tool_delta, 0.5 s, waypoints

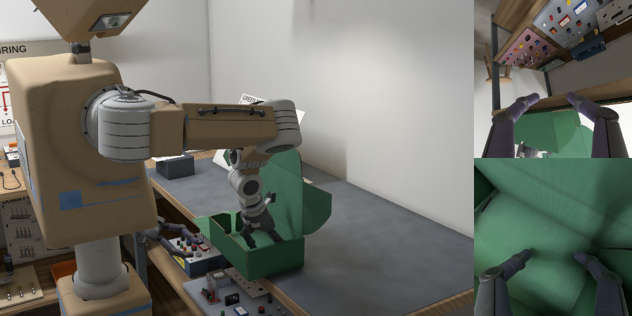R 63 640 1208, 23 93 28, 79 -1 -62, 70, tips 0 -43 146, 0 43 147. L -146 683 1326, 86 50 -5, 15 -17 97, 43, tips 0 30 146, 0 -30 147. Base. Camera 659, -1 30 95, 100 2 0

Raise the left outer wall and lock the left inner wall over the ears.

R497499506501499500496t500500500i500496501 L487517517502500501532t500516500i500484500 B500500500
